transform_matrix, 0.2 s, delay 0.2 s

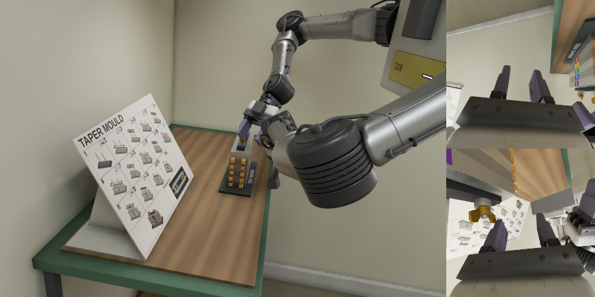R 408 -175 196, 47 53 -71, -75 66 0, 55. L 296 -79 152, -41 -50 -76, 77 -64 0, 38. Base. Camera 532 766 542, -5 -92 -38, -100 2 8
right matrix: -0.467 -0.752 0.466 0.408 -0.533 0.660 0.530 -0.175 -0.705 -0.001 -0.709 0.196; gripper: 0.055
left matrix: 0.483 0.772 -0.413 0.296 0.592 -0.635 -0.496 -0.079 -0.645 -0.005 -0.764 0.152; gripper: 0.038
base: 0.000 0.000 0.000

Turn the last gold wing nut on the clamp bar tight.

right matrix: -0.457 -0.765 0.454 0.423 -0.541 0.644 0.540 -0.205 -0.706 0.002 -0.708 0.196
left matrix: 0.483 0.772 -0.413 0.296 0.591 -0.635 -0.497 -0.080 -0.646 -0.004 -0.764 0.152
